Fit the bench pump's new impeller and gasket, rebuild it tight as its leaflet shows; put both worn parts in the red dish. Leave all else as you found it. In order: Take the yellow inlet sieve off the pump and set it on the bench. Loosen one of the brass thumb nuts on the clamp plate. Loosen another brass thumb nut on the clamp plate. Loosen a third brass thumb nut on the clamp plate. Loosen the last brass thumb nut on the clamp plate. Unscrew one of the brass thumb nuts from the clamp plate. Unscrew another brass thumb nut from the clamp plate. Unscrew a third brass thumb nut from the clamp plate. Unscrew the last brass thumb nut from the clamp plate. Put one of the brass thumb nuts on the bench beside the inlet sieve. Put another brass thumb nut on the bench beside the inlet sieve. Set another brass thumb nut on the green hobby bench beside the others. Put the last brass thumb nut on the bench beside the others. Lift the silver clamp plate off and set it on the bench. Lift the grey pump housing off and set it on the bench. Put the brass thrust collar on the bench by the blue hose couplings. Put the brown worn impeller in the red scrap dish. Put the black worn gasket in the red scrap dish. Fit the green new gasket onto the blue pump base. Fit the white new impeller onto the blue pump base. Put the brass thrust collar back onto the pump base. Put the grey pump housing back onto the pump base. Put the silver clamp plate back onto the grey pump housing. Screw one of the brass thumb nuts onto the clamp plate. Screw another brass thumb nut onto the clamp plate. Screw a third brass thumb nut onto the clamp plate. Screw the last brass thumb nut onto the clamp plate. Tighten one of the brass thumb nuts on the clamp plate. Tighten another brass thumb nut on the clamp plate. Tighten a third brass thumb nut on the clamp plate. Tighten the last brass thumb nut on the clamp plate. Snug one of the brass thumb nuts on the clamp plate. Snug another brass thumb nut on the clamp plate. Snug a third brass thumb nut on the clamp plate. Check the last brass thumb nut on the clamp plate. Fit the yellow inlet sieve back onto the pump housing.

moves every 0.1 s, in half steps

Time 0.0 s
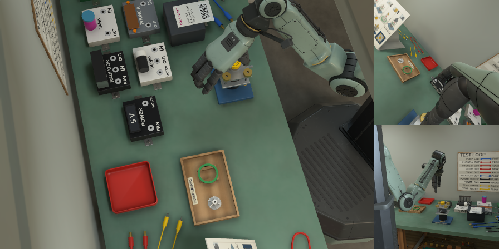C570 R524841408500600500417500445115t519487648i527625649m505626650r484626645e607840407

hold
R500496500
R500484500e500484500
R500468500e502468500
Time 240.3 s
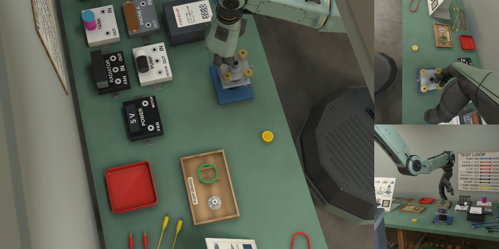C570 R533849438530584546455555429080t519506649i531606650m508606650r487548580e609791423

R525500479500576500500
R525500477500574500500
R523500477500574500500
R521500476500576500500
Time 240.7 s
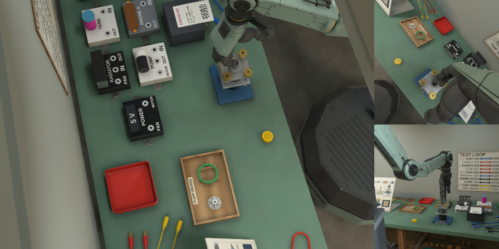C570 R539849432550584522423554466080t519506649i531606650m508606650r487548580e615796422

R521500474500576500500
R517500474500576500500
R515502474500576498500
R513502473500574498500
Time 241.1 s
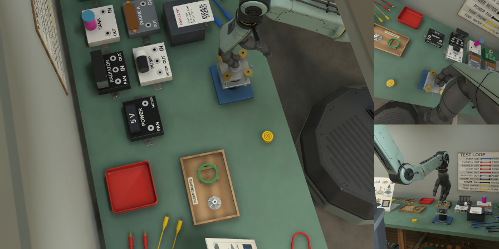C570 R543850425554584490417554515080t519506649i531606650m508606650r487548580e621800420

R509500475500572500500
R507500479500574500500
R504500480500574498500
R502500480500572498500
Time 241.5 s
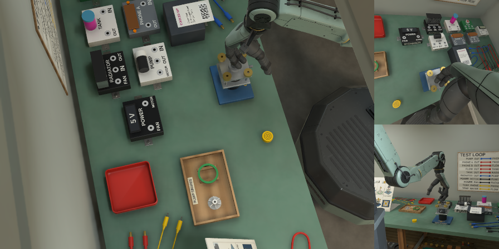C570 R544849419540584463439554557080t519506649i531606650m508606650r487548580e626803418

R502500482500572500500
R500500486500572500500
R495500489500572500500
R495500491500572500500
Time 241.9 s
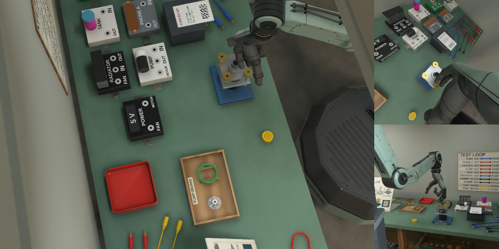C570 R542849415513584447478554581080t519506649i531606650m508606650r487548580e629804416

R493500495500572500500
R490500497500574500500
R490502499500574498500
R489506505500572498500
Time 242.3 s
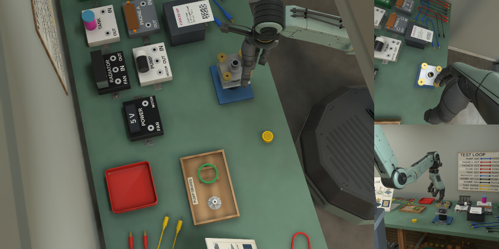C570 R539850415483584448526554580080t519506649i531606650m508606650r487548580e629804415

R487508507500572500500
R489510507500568500500
R493514509500560500500
R495512507500542500500
